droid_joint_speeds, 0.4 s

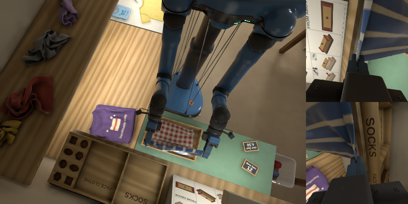R joints -6 25 116 -5 -83 -86, 682 -173 489, 85 0 -53, 53 0 85, 3. L joints -13 25 118 -11 -86 -82, 665 126 499, 85 0 -53, -53 0 -85, 6. Torso joints 834. Base. Camera 717 -136 1398, -26 -8 -96, -29 96 0

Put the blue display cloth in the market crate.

[0.00, -0.06, 0.00, 0.00, 0.03, 0.00, 0.95, 0.00, -0.02, 0.01, 0.02, -0.03, -0.01, 0.94, 0.000, 0.000, 0.000, 0.000]
